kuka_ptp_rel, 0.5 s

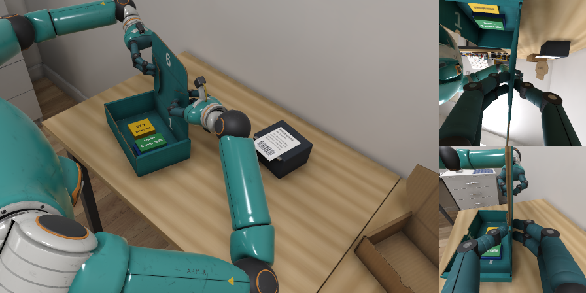R joints 69 41 -37 107 88 -48 62, 497 78 170, 13 92 -38, 99 -11 7, 4, tips 0 -16 143, 12 6 144, -12 5 145. L joints 60 67 -29 74 -34 87 6, 517 231 170, -13 -95 -27, 99 -13 -3, 2, tips 0 7 143, 12 -10 145, -12 -13 144. Torso joints 418. Base. Camera 68 -528 768, 48 51 -71, 78 -62 8

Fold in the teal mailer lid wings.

R: PTP_REL {A1 0.30, A2 -0.36, A3 -0.10, A4 -0.63, A5 0.07, A6 -0.05, A7 -0.27}
R: GRIP(0.0)
R: SET_thumb({thumb_x 0.0, thumb_y 3.8, thumb_z -1.9})
R: SET_index({index_x 0.0, index_y -3.7, index_z -1.7})
R: SET_middle({middle_x 0.0, middle_y -3.3, middle_z -1.6})
L: PTP_REL {A1 0.36, A2 -0.32, A3 -0.19, A4 -0.21, A5 -0.19, A6 -0.10, A7 0.12}
L: GRIP(0.1)
L: SET_thumb({thumb_x 0.0, thumb_y -3.5, thumb_z -1.8})
L: SET_index({index_x 0.0, index_y 3.7, index_z -1.9})
L: SET_middle({middle_x 0.0, middle_y 3.9, middle_z -1.0})
